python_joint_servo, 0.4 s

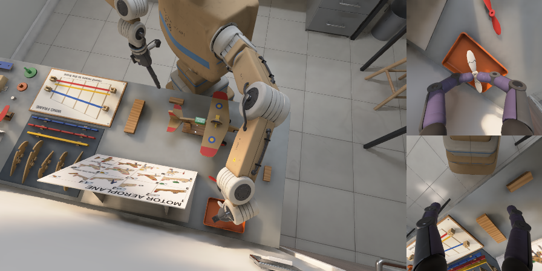R joints 120 -14 -89 93 -83 25 109, 284 27 102, 0 0 -100, 0 100 0, 126, tips 0 -74 146, 0 74 147. L joints -35 131 -9 65 -42 50 94, 369 652 70, 7 -2 -100, -99 13 -7, 5, tips 0 12 129, 0 -9 130. Torso joints 377. Base. Camera 445 617 880, -21 -28 -94, -80 60 0
right.servo_j([2.093, -0.243, -1.546, 1.623, -1.454, 0.435, 1.899])
right.gripper.move(0.126)
right.move_thumb(0.000, -0.074, 0.146)
right.move_index(0.000, 0.074, 0.147)
left.servo_j([-0.615, 2.282, -0.149, 1.138, -0.738, 0.869, 1.645])
left.gripper.move(0.005)
left.move_thumb(0.000, 0.012, 0.129)
left.move_index(0.000, -0.009, 0.130)
torso.move(0.377)
base.move(0.000, 0.000, 0.000)

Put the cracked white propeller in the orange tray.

right.servo_j([2.093, -0.244, -1.544, 1.624, -1.454, 0.436, 1.900])
left.servo_j([-0.721, 2.306, -0.100, 1.122, -0.702, 0.806, 1.673])
left.gripper.move(0.000)
left.move_thumb(0.000, 0.008, 0.127)
left.move_index(0.000, -0.003, 0.126)
